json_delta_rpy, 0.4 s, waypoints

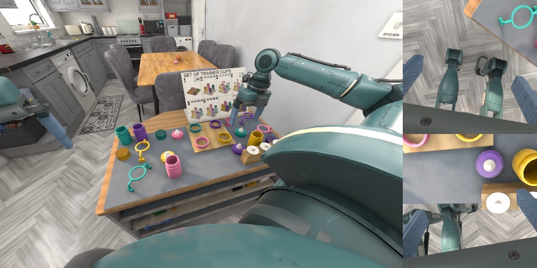R 329 -450 206, 5 14 -99, -23 -96 -15, 110. L 405 99 326, 0 0 -100, 0 -100 0, 110. Base. Head -38 41. Camera 95 -52 510, 59 -47 -66, -62 -78 0

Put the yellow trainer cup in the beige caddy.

{"right": {"position": {"x": 27.1, "y": 26.1, "z": -11.9}, "rotation": {"roll": -5.4, "pitch": 1.6, "yaw": 10.8}}, "left": {"position": {"x": 0.0, "y": 0.0, "z": -0.2}}, "base": {"forward": -0.1, "left": 0.2, "turn_left": 0.0}, "head": {"pan": 0.1, "tilt": 0.0}}
